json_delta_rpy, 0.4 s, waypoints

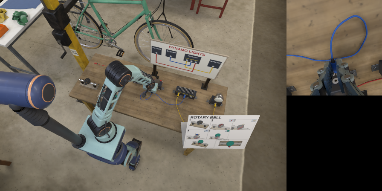R 465 -179 916, 29 -1 -96, 2 100 0, 10. Base. Camera -160 -368 2066, 44 19 -88, 33 -94 -4

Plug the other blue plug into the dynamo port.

{"arm": {"position": {"x": 13.6, "y": -6.4, "z": -12.1}, "rotation": {"roll": -0.3, "pitch": 0.0, "yaw": 0.8}, "grip": 0.00}, "base": {"forward": 0.2, "left": 0.0, "turn_left": 0.0}}
